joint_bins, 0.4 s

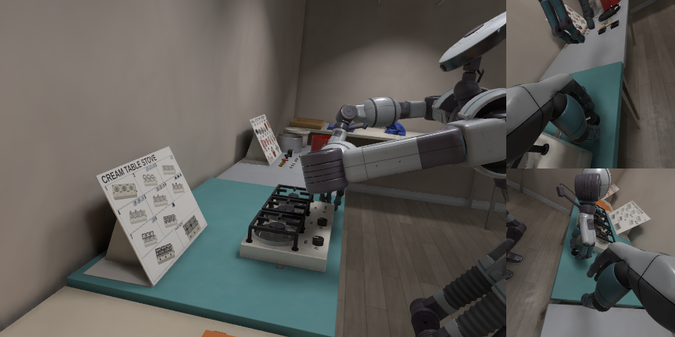R joints 100 94 -80 117 118 -59 -58, 512 -441 143, 0 -1 -100, 34 94 -1, 41, tips 21 27 153, 30 89 155, 6 89 154. L joints 102 15 -98 117 39 -64 57, 503 -241 25, 1 1 -100, -57 82 0, 42, tips 21 -26 153, 30 -89 155, 6 -89 154. Torso joints 425. Base. Camera 480 1356 532, 22 -95 -24, -97 -24 8

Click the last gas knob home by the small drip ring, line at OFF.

128 128 128 128 128 128 128 88 128 128 128 128 128 128 128 128 128 129 128 126 127 127 129 129 27 128 127 128 128 131 128 128 134 128 128 128 128 128
